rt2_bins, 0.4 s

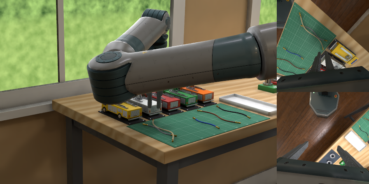R 599 66 1065, 0 0 -100, 0 100 0, 128. L 317 648 881, 21 4 -98, -19 98 0, 16. Camera -990 296 1279, 92 28 -26, 30 -95 2

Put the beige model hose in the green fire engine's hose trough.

0 128 128 128 128 128 128 0 130 129 120 129 128 130 223
